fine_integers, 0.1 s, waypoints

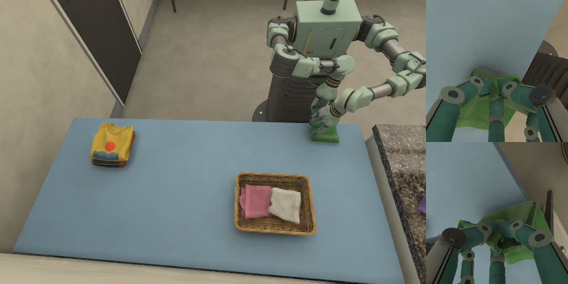R 406 -24 910, 34 -22 -91, -35 87 -34, 5, tips 0 -7 147, 6 7 147, -12 8 147. L 488 -35 908, -13 -23 -97, -55 -80 26, 3, tips 0 6 146, 8 -6 147, -10 -7 143. Base. Camera 1113 -409 1835, -49 -10 -87, -8 99 -7
40632,-2418,90987,-5890,27557,-4225,455,0,-703,14713,568,748,14718,-1220,766,14653,48811,-3526,90839,27544,-8513,-886,309,0,636,14584,763,-646,14695,-1021,-681,14297,0,0,0

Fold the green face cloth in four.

40398,559,89983,-5879,27936,-5480,4336,0,2634,12158,-2981,-1741,10823,2468,-1492,11192,49497,527,89842,26685,-8084,-544,3618,0,-2173,12466,-3043,1740,10866,1903,1065,11711,27,1,-1
